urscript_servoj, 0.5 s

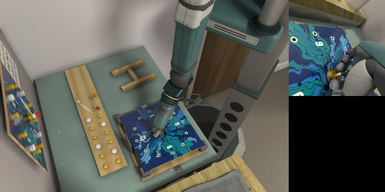R joints -85 67 113 -37 -7, 92 478 38, 8 0 -100, -1 100 0, 9, tips 16 30 106, 19 64 108, 7 44 70. Torso joints 868. Base. Camera -119 861 840, 35 -48 -80, -81 -59 -1
servoj([-1.4810, 1.1673, 1.9727, -0.6516, -0.1275])
rq_move(230)
set_thumb([0.016, 0.030, 0.106])
set_index([0.019, 0.064, 0.108])
set_middle([0.007, 0.044, 0.070])
set_torso([0.868])
set_base([0.000, 0.000, 0.0000])

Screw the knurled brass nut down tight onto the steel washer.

servoj([-1.4520, 1.2047, 2.0005, -0.7655, 0.4373])
rq_move(255)
set_thumb([0.017, 0.043, 0.101])
set_index([0.020, 0.050, 0.100])
set_middle([0.007, 0.044, 0.064])
set_base([0.000, 0.000, -0.0003])
